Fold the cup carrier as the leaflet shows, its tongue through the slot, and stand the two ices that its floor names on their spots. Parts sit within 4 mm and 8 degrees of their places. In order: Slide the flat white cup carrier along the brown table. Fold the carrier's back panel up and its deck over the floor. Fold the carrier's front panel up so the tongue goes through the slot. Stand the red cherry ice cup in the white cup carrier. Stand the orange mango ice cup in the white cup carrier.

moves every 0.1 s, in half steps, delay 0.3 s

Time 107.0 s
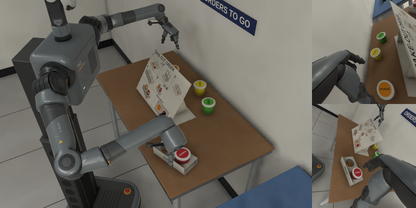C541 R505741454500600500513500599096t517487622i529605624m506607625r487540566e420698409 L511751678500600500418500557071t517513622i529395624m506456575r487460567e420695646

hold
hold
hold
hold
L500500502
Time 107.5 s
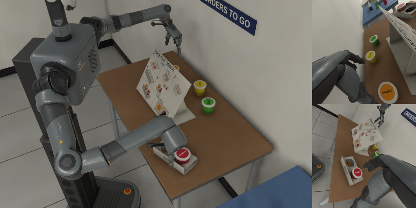C541 R505742454500600500513500599096t517487622i529605624m506607625r487540566e420698409 L515755677500600500428500569071t517513622i529395624m506456575r487460567e429695645

hold
hold
hold
hold
hold
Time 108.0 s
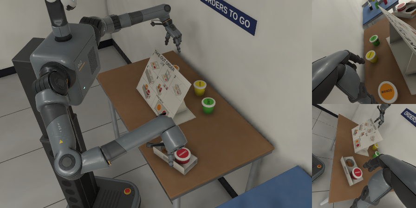C541 R505742454500600500513500599096t517487622i529605624m506607625r487540566e420698409 L515755677500600500427500569071t517513622i529395624m506456575r487460567e429695645

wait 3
Lm500499508
Li500499500m500490529
Lm500463545
Lm500441538
Lm500455519
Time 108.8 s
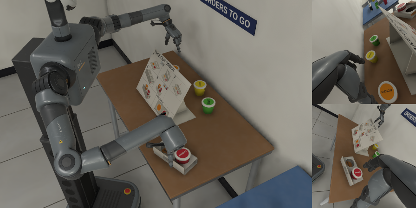C541 R505741454500600500513500599096t517487622i529605624m506607625r487540566e420698409 L514754677500600500427500569071t517513622i529395624m506456580r487460567e429695645

Lm500474502
Lm500489499
hold
Lm500496500
hold
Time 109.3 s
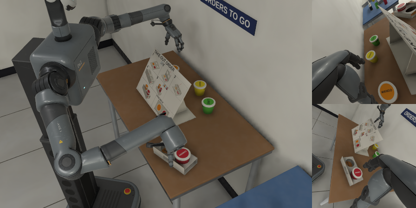C541 R505741454500600500513500599096t517487622i529605624m506607625r487540566e420698409 L515754677500600500427500569096t517513622i529396624m506398625r487460567e429695645

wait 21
R500502500 L500502500
R500512500e502508498 L500512500e500508502
R500526500e502524498 L500526500e498522502
R500540500e500538500 L500540500e498538502
R500550500e500546502 L500550498e500546498
R500552500e500546502 L500552498e502546498
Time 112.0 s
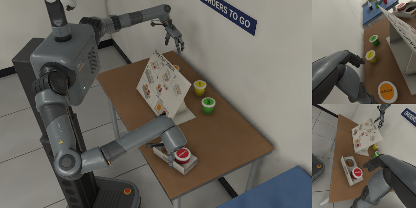C541 R505743454500600500513500599096t517487622i529605624m506607625r487540566e420699409 L515756677500600500427500569096t517513622i529396624m506393624r487460567e429696645

R500546500e500544502 L500546500e502542498
R500540500e502540500 L500540500e500540500
R500538498e502540500 L500538500e500540500
R500540498e500540500 L500538500e500540500
R498538500e500538500 L500536500e498540500
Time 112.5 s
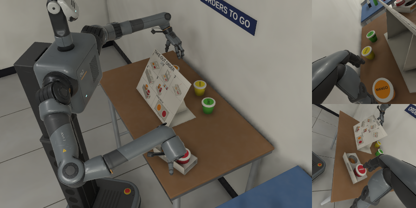C541 R505756454500600500513500599096t517487622i529605624m506607625r487540566e420711409 L515769677500600500427500569096t517513622i529396624m506393624r487460567e430707645

R500538500e500538500 L500538500e498540500
R500532500e502538498 L498534500e498538502
R500520500e502530498 L500520500e495530503
L500506500
hold
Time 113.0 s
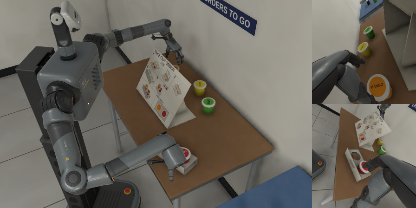C541 R505766454500600500513500599096t517487622i529605624m506607625r487540566e420722409 L515779677500600500427500569096t517513622i529396624m506393624r487460567e430718645

hold
hold
hold
hold
hold
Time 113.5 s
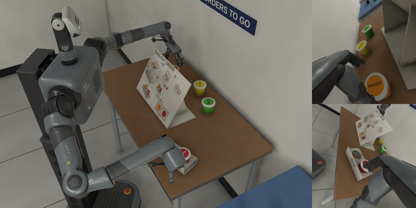C541 R505769454500600500513500599096t517487622i529605624m506607625r487540566e420726409 L514782677500600500427500569096t517513622i529396624m506393624r487460567e429722645

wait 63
L500528500
L498556500
L498560500
L500548500
L500538500
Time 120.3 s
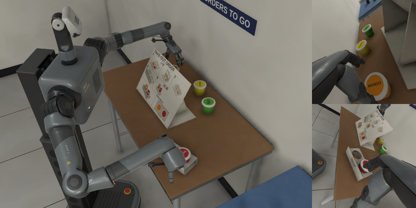C541 R505769454500600500513500599096t517487622i529605624m506607625r487540566e420726409 L514784677500600500427500569096t517513622i529396624m506393624r487460567e430723644

L500526500
L500514498
hold
L500500500
hold
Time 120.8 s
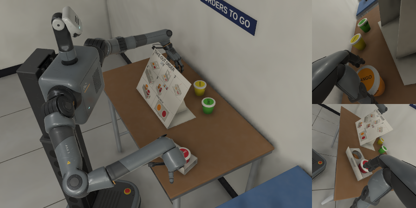C541 R505769454500600500513500599096t517487622i529605624m506607625r487540566e420726409 L514797677500600500427500569096t517513622i529396624m506393624r487460567e435727641

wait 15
Lt500489502i500505501m500505500
hold
Lt500491501i500503500m500506500
Lt499495500i500500499m500506500
Lt499501500i500496498m500506500
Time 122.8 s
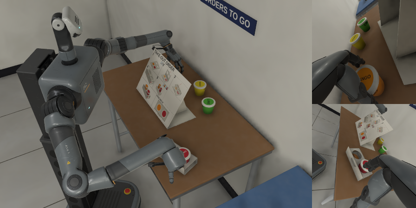C541 R505769454500600500513500599096t517487622i529605624m506607625r487540566e420726409 L514797677500600500427500569096t517510623i529398625m506394624r487460567e435727641

Li501493498m500506500
Lt500501500m500506500
Lm500505500
Lm500505500
Lm500505500
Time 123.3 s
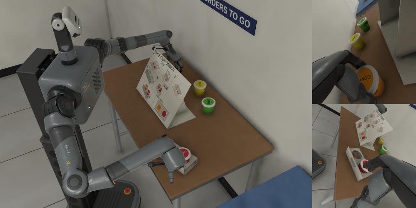C541 R505769454500600500513500599096t517487622i529605624m506607625r487540566e420726409 L514798677500600500427500569084t516504623i528403626m506404624r487460567e435727641

Lm500505500
Lm500505500
Lt500498500m500501500
Lt500493501i500501500m500501500r500500499
Lt500489502i500502501m500503500r500500497
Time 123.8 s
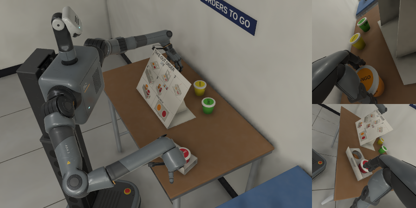C541 R505769454500600500513500599096t517487622i529605624m506607625r487540566e420726409 L514798677500600500427500569082t516504623i528400625m506412624r487460567e435727641

Lt500488502i500502501m500505500
L500490500t500491501m500506499r500500497
L500474500i500501500m500508499r500500497
L500452500r500500497
R498500500 L498428500t500492501r500500497
L498414500r500500497
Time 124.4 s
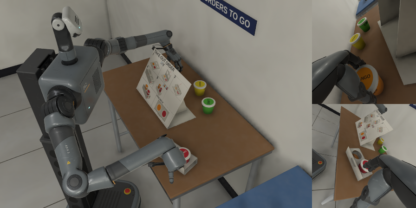C541 R505769454500600500513500599096t517487622i529605624m506607625r487540566e420726409 L514797677500600500428500569076t517499624i528403626m506411625r487460564e434727641

L498410500e478462520
L500428500r500499498
L500462500
hold
L500500500r500499499
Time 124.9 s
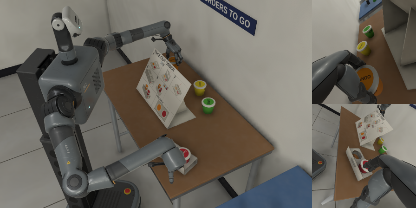C541 R505769454500600500513500599096t517487622i529605624m506607625r487540566e420726409 L514778677500600500427500569076t516501624i528405627m506413625r487460559e428721646

hold
L508484487
L525454462500496500500
L537432444500492500500
L540424436500490500500
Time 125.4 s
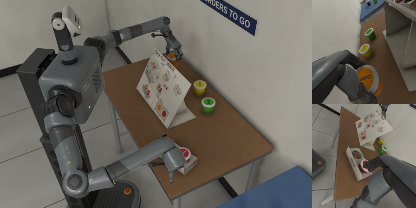C541 R505769454500600500513500599096t517487622i529605624m506607625r487540566e420725409 L514774677500600500427500569076t516501624i528405627m506413625r487458557e427719646

L542424437500490500500
L542428437500490500500
L541432434500490500500
L541440430498492500500e513476505
L541450424498492500500e518476503
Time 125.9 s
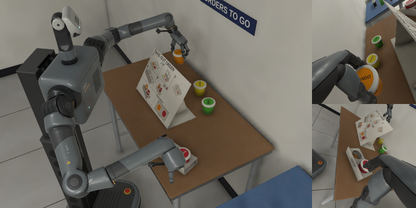C541 R505769454500600500513500599096t517487622i529605624m506607625r487540566e420725409 L524757663500600500423500564076t516501624i528405627m506413625r487458557e426715648

L540462416500490500500e520484500
L541470412500490498500e525486498
L541478408498490498500e529486497
L542482404498492500500e531482496
L542484404500492500500e536484492
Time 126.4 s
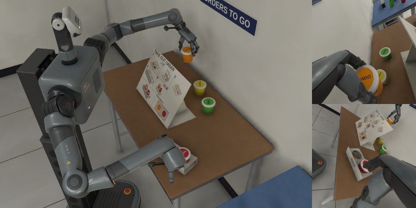C541 R505769454500600500513500599096t517487622i529605624m506607625r487540566e420725409 L535743643499600500417499556076t516501624i528405627m506413625r487458557e430709649

L540484404500490498500
L540484404498490498500
L540482404498490500500
L540482404500490500500
L542484404500492498500
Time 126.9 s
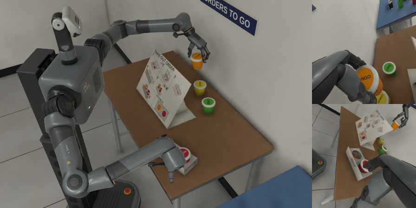C541 R505769454500600500513500599096t517487622i529605624m506607625r487540566e420725409 L547738617499600500413499549076t516501624i528405627m506413625r487458557e440705647

L542484406498492498500
L538484405498490500500
L534488407500490500500
L523492409500490498500
L508502414500490498500
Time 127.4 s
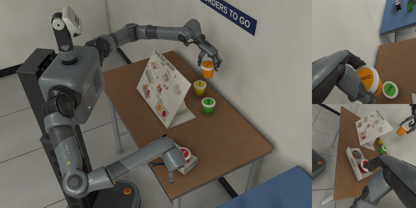C541 R505769454500600500513500599096t517487622i529605624m506607625r487540566e420725409 L558734591500600500409500541076t516501624i528405627m506413625r487458557e457707638

L486514422500492500500
L462526430498492500500
L445536435498490498500
L434544441500490500500
L429546442500492500500
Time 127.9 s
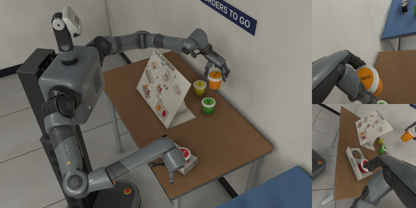C541 R505769454500600500513500599096t517487622i529605624m506607625r487540566e420725409 L562734567499600501405499532076t516501624i528405627m506413625r487458557e470712627

L428548440500492500500
L428548440500490500500
L428548440500490502500
L427548442500492502500
L427548442500492500500
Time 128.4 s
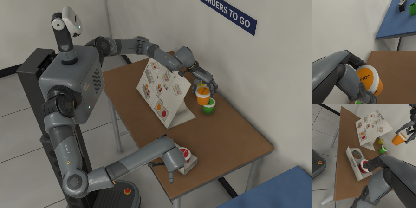C541 R505769454500600500513500599096t517487622i529605624m506607625r487540566e420725409 L545746550500600500403500523075t516501624i528405627m506413625r487458557e467720626

L430546440500490500500
L430548440502490502500
L428548440502492502500e501538460
L428548440500492500500e500536457
L428548440500490500500
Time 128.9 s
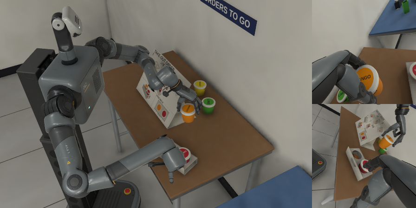C541 R505769454500600500513500599096t517487622i529605624m506607625r487540566e420725409 L525760533501600500401501514075t516501624i528405627m506413625r487458557e465732619

L427548442500490502500
L442538453500494502500
L472516476
hold
L500498502
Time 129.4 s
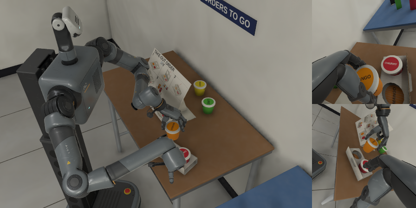C541 R505769454500600500513500599096t517487622i529605624m506607625r487540566e420726409 L505773517500600500400500505075t516500624i528405627m506413625r487458557e464743606

L500498502500500500500
hold
L498506498500498500500
L493520495
L491534496500498500500
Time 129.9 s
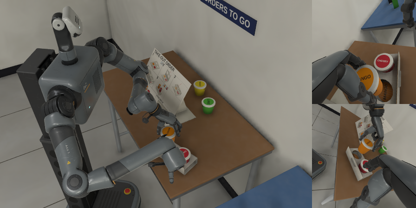C541 R505769454500600500513500599096t517487622i529605624m506607625r487540566e420726409 L501776514500600500400500504075t516500624i528405627m506413625r487458557e463745603

L494540499
L498544502e493504505
L499546504e493502507
L501546504e491504504
L502542502e491504502
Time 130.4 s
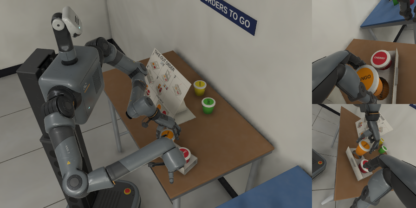C541 R505769454500600500513500599096t517487622i529605624m506607625r487540566e420726409 L500782513500600500400500502075t516500624i528404627m506413625r487458557e461747603

L502532502
L500520502
L500514502
L500512500
L500510500t500496500m500503500
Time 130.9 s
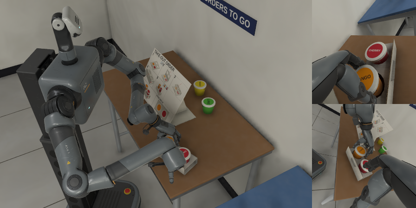C541 R505769454500600500513500599096t517487622i529605624m506607625r487540566e420726409 L500794514500600500400500502075t516500624i528404627m506413625r487458557e459748604

Lt500499500i500499500m500501500
Lt500501500m500499500
Lt500501501i500498500m500498500
Lt500502500i500498499m500498500
Lt500502500i500497499m500497500
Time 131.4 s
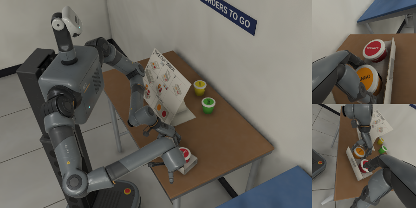C541 R505769454500600500513500599096t517487622i529605624m506607625r487540566e420726409 L500797514500600500400500502076t516501624i528404627m506412625r487458557e459748604

Lt500502500m500497500
Li500496499
Li500496499m500499500
hold
Lt501501500i500496499m500494500r500501504
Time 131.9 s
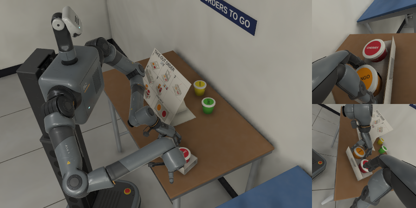C541 R505769454500600500513500599096t517487622i529605624m506607625r487540566e420726409 L500797514500600500400500502083t516505624i528403626m506408625r487458557e459748604

Lm500491500r500501505
L502500500t501502500r500501505
L504500499i500501500r500501506
Lt500501500
L502498500
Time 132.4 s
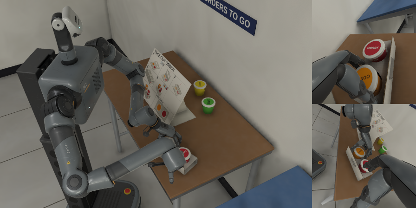C541 R505769454500600500513500599096t517487622i529605624m506607625r487540566e420726409 L500797514500600500400500502090t517506624i529398625m506401625r487459561e459748604

L502498500
hold
hold
L500486500
L500470500t500503499i500497499m500496500
L500456500t500505499i501495499m500494500
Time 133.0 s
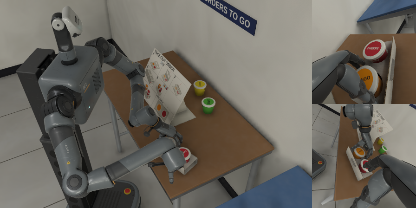C541 R505769454500600500513500599096t517487622i529605624m506607625r487540566e420726409 L501797514500600500400500502093t517508623i529399625m506399625r487460566e459748604

L500444500e514488499
L500432500i500497499e519486497
L500424500r500500501e520488493
L500416500e522488490
L498412500e523486486
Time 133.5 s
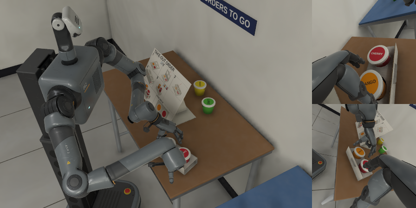C541 R505769454500600500513500599096t517487622i529605624m506607625r487540566e420725409 L501788513500600500400500502096t517511622i529395624m506394625r487460566e461747604

L498410500e524486480
L500416500e524486478
L500448500
hold
hold
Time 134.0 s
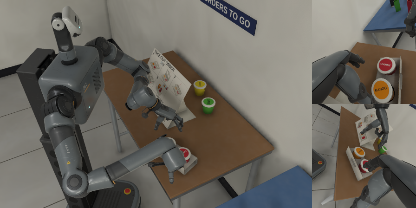C541 R505769454500600500513500599096t517487622i529605624m506607625r487540566e420725409 L501765514500600500400500502096t517513622i529394623m506393625r487460567e466743601

hold
L500500500
hold
hold
hold
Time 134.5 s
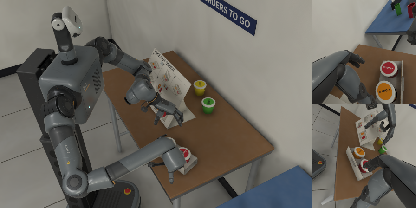C541 R505769454500600500513500599096t517487622i529605624m506607625r487540566e420726409 L501758514500600500400500502096t517513622i529394623m506393625r487460567e468742599

hold
hold
hold
hold
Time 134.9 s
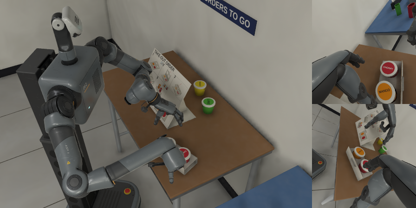C541 R505769454500600500513500599096t517487622i529605624m506607625r487540566e420726409 L501758514500600500400500502096t517513622i529394623m506393625r487460567e468742599

hold
hold
hold
hold
hold
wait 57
done
